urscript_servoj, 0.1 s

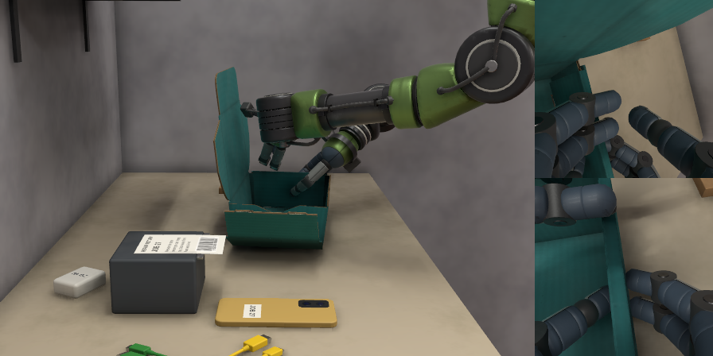R joints -7 -24 100 55 -40 52, 447 -138 44, 70 -5 -71, -8 -100 0, 4, tips 0 -12 143, 12 9 145, -12 10 145. L joints -22 7 74 88 -70 58, 491 -139 113, 22 -72 -66, -32 -70 64, 6, tips 0 12 145, 12 -11 146, -12 -11 146. Torso joints 739. Base. Camera 381 1118 363, 10 -97 -23, -100 -10 0
servoj([-0.1199, -0.4196, 1.7432, 0.9638, -0.6918, 0.9027]) # right
rq_move(246) # right
set_thumb([0.000, -0.012, 0.143]) # right
set_index([0.012, 0.009, 0.145]) # right
set_middle([-0.012, 0.010, 0.145]) # right
servoj([-0.3753, 0.1143, 1.2834, 1.5328, -1.2217, 1.0190]) # left
rq_move(243) # left
set_thumb([0.000, 0.012, 0.145]) # left
set_index([0.012, -0.011, 0.146]) # left
set_middle([-0.012, -0.011, 0.146]) # left
set_torso([0.739])
set_base([0.000, 0.000, 0.0000])

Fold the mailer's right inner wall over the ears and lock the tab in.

servoj([-0.1224, -0.4195, 1.7428, 0.9652, -0.6891, 0.9021]) # right
rq_move(255) # right
set_thumb([0.000, -0.001, 0.138]) # right
set_index([0.012, 0.001, 0.142]) # right
set_middle([-0.012, -0.004, 0.139]) # right
servoj([-0.3743, 0.1151, 1.2822, 1.5325, -1.2225, 1.0186]) # left
rq_move(241) # left
set_thumb([0.000, 0.013, 0.145]) # left
set_middle([-0.012, -0.011, 0.147]) # left
set_base([0.000, 0.000, 0.0001])
